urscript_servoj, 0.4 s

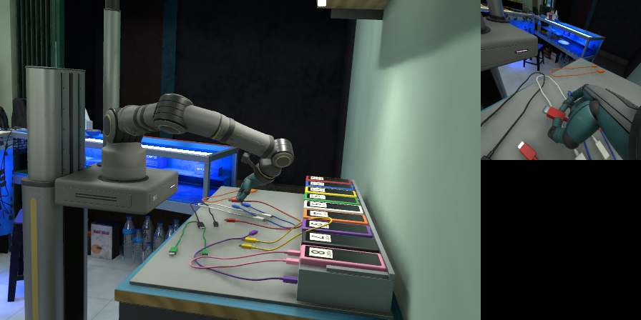R joints 45 74 67 83 147 -88 110, 409 26 902, -45 -23 -86, -27 96 -12, 5, tips 15 27 90, 15 52 91, 6 37 54. Torso joints 587. Base. Camera 618 -1233 1250, -16 97 -17, 98 17 6
servoj([0.7790, 1.2995, 1.1696, 1.4440, 2.5588, -1.5391, 1.9252])
rq_move(239)
set_thumb([0.015, 0.027, 0.090])
set_index([0.015, 0.052, 0.091])
set_middle([0.006, 0.037, 0.054])
set_torso([0.587])
set_base([0.000, 0.000, 0.0000])

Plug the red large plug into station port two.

servoj([0.4291, 1.3243, 1.1775, 1.1803, 2.4384, -1.8656, 1.5886])
rq_move(255)
set_thumb([0.015, 0.029, 0.089])
set_index([0.016, 0.049, 0.090])
set_middle([0.005, 0.038, 0.055])
set_base([0.000, 0.000, -0.0001])
